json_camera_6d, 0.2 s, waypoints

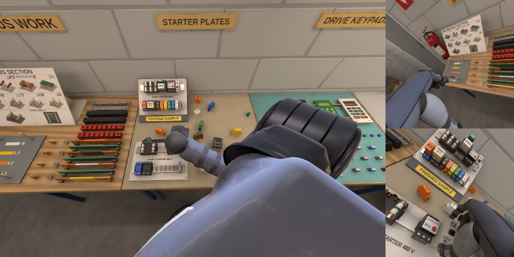R -73 63 715, -1 54 84, -2 -84 54, 35, tips 15 13 124, 15 80 125, 7 45 63, -10 43 56, -22 42 51. L -567 159 251, 0 54 84, 70 61 -39, 96, tips 15 12 123, 21 -106 124, 4 -106 125, -13 -107 122, -28 -104 102. Base. Head -44 57. Camera 727, 0 -54 -84
{"right": {"position": [-0.073, 0.063, 0.715], "rotation": [-1.000, 0.006, -0.021, -0.016, -0.842, 0.539], "gripper": 0.035, "thumb": [0.015, 0.013, 0.124], "index": [0.015, 0.080, 0.125], "middle": [0.007, 0.045, 0.063], "ring": [-0.010, 0.043, 0.056], "little": [-0.022, 0.042, 0.051]}, "left": {"position": [-0.567, 0.159, 0.251], "rotation": [0.719, -0.587, 0.373, 0.695, 0.605, -0.387], "gripper": 0.096, "thumb": [0.015, 0.012, 0.123], "index": [0.021, -0.106, 0.124], "middle": [0.004, -0.106, 0.125], "ring": [-0.013, -0.107, 0.122], "little": [-0.028, -0.104, 0.102]}, "base": [0.000, 0.000, 0.000], "head": [-0.768, 1.003]}

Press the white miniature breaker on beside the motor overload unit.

{"right": {"position": [-0.073, 0.073, 0.731], "rotation": [-1.000, 0.005, -0.022, -0.016, -0.843, 0.538], "gripper": 0.019, "thumb": [0.015, 0.032, 0.122], "index": [0.017, 0.063, 0.122], "middle": [0.007, 0.044, 0.063], "ring": [-0.010, 0.042, 0.056], "little": [-0.021, 0.042, 0.051]}, "left": {"position": [-0.566, 0.158, 0.251], "rotation": [0.719, -0.587, 0.373, 0.695, 0.606, -0.387], "gripper": 0.096, "thumb": [0.015, 0.012, 0.123], "index": [0.021, -0.106, 0.124], "middle": [0.004, -0.106, 0.125], "ring": [-0.013, -0.107, 0.122], "little": [-0.028, -0.104, 0.102]}, "base": [0.000, 0.000, 0.000], "head": [-0.768, 1.003]}
